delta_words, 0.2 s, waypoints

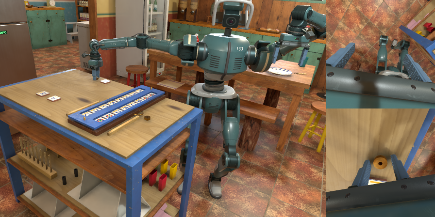R -404 528 1506, 0 100 -1, 15 1 99, 46. L 588 247 1084, 0 100 0, -100 0 7, 110. Base. Camera 557, 3 43 90, 100 -7 0

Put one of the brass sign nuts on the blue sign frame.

R right 0 tipaway 0 close 28 B500500500
